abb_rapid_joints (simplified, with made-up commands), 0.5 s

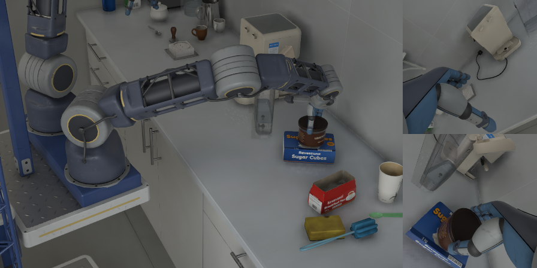R joints 46 63 49 76 -11 40 -61, 806 -246 111, -4 3 -100, 69 72 0, 79, tips 15 4 104, 19 94 102, 2 96 105, -9 92 102. L joints 21 7 -17 117 45 34 -71, 599 340 300, 0 0 -100, -100 0 0, 81, tips 13 10 103, 18 -89 104, 3 -89 105, -11 -90 102. Torso joints 469. Camera -298 -1358 1067, 46 70 -54, 83 -55 0
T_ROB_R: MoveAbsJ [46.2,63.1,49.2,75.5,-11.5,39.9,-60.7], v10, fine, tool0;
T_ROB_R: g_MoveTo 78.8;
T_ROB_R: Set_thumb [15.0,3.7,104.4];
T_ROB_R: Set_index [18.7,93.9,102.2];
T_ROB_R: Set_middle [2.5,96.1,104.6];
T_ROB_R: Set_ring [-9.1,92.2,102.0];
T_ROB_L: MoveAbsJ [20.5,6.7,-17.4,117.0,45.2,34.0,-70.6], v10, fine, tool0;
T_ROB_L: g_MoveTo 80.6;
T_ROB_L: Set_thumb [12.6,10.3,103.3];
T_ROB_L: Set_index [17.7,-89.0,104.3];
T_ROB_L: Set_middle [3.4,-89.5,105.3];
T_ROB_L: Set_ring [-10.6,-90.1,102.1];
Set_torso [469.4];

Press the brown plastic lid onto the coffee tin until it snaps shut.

T_ROB_R: MoveAbsJ [46.2,63.1,49.1,75.5,-11.6,39.9,-60.7], v10, fine, tool0;
T_ROB_R: g_MoveTo 80.6;
T_ROB_R: Set_thumb [11.5,-11.5,102.5];
T_ROB_R: Set_index [20.3,103.6,97.0];
T_ROB_R: Set_middle [3.5,101.1,103.6];
T_ROB_R: Set_ring [-9.3,99.4,99.1];
